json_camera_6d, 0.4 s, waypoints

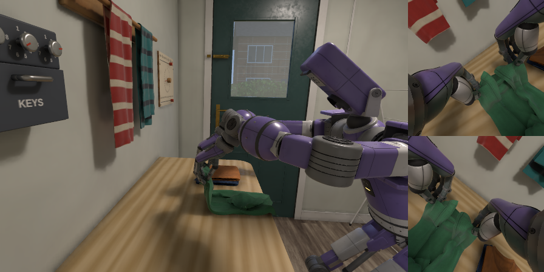R 13 124 904, -2 99 15, -100 -1 -8, 0, tips 15 44 122, 20 59 126, 3 57 125, -13 52 121. L 10 152 777, -1 96 27, 98 7 -19, 0, tips 17 -45 121, 23 -56 125, 4 -54 124, -13 -51 122. Base. Camera 449, 2 -98 -21
{"right": {"position": [0.013, 0.124, 0.904], "rotation": [0.082, 0.152, -0.985, -0.997, -0.005, -0.083], "gripper": 0.000, "thumb": [0.015, 0.044, 0.122], "index": [0.020, 0.059, 0.126], "middle": [0.003, 0.057, 0.125], "ring": [-0.013, 0.052, 0.121]}, "left": {"position": [0.010, 0.152, 0.777], "rotation": [0.196, -0.265, 0.944, 0.980, 0.066, -0.185], "gripper": 0.000, "thumb": [0.017, -0.045, 0.121], "index": [0.023, -0.056, 0.125], "middle": [0.004, -0.054, 0.124], "ring": [-0.013, -0.051, 0.122]}, "base": [0.000, 0.000, 0.000]}

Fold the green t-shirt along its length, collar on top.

{"right": {"position": [0.052, 0.098, 0.897], "rotation": [0.083, 0.151, -0.985, -0.996, 0.000, -0.084], "gripper": 0.000, "thumb": [0.019, 0.064, 0.112], "index": [0.020, 0.042, 0.118], "middle": [0.004, 0.050, 0.121], "ring": [-0.013, 0.052, 0.121]}, "left": {"position": [0.049, 0.126, 0.770], "rotation": [0.199, -0.268, 0.943, 0.980, 0.066, -0.188], "gripper": 0.000, "thumb": [0.018, -0.065, 0.111], "index": [0.020, -0.040, 0.118], "middle": [0.005, -0.049, 0.121], "ring": [-0.013, -0.051, 0.122]}, "base": [0.000, 0.000, 0.000]}
